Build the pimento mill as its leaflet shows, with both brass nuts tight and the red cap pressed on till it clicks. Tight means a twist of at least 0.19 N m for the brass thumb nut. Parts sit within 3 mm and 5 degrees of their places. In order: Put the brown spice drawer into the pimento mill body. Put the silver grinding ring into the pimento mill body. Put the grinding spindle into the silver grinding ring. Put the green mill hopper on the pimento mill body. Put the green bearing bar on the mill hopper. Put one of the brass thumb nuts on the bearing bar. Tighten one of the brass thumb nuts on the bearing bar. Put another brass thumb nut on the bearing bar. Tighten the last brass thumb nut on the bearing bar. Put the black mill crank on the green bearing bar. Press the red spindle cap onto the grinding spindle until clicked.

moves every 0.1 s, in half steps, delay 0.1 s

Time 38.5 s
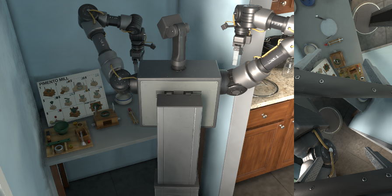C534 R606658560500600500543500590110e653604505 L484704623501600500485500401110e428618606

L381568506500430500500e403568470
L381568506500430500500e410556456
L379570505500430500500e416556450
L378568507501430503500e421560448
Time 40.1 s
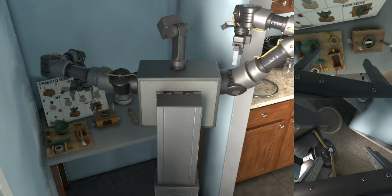C534 R606658560500600500543500590110e653604505 L396755627500600499600500505110e380667573

hold
hold
L502500501
hold
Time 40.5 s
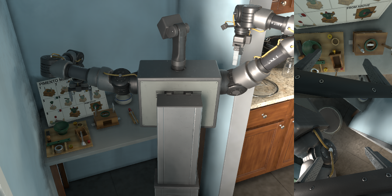C534 R606658560500600500543500590110e653604505 L394755627500600500600500508110e380667572

R500498500
R500490500e500490500 Le499496502
R500480500e500480500 Le500488504
R500470500e502470501 Le502478505
R500466500e502464501 L500502500e502472508
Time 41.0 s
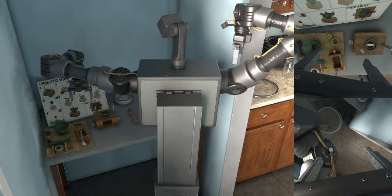C534 R606656560500600500543500590110e653602505 L395755628500600500600500507110e380666573

R500464500e502462501 Le502470508
R500468500e502466501 Le502472508
R503472499e500472500 L502498501e502476505
R503480499e500480500 Le501484503
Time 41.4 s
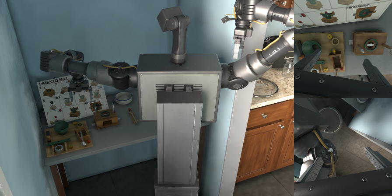C534 R606649560500600500543500590110e653595505 L395756628500600500600500507110e380661575

hold
hold
hold
hold
